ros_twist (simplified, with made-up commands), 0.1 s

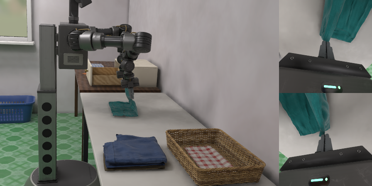R 416 -216 133, 18 -1 -98, 98 -6 19, 2. L 436 85 132, 18 -1 -98, -98 5 -18, 2. Base. Camera -23 -2166 666, 24 94 -24, 97 -23 6

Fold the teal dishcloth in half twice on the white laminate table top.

right_twist: {linear: {x: -0.086, y: 0.005, z: -0.055}, angular: {x: 0.03, y: -0.14, z: 0.00}}
right_gripper: {position: 0.003}
left_twist: {linear: {x: -0.090, y: 0.007, z: -0.060}, angular: {x: -0.04, y: -0.11, z: 0.00}}
left_gripper: {position: 0.003}
cmd_vel: {linear: {x: 0.000, y: 0.000}, angular: {z: 0.00}}
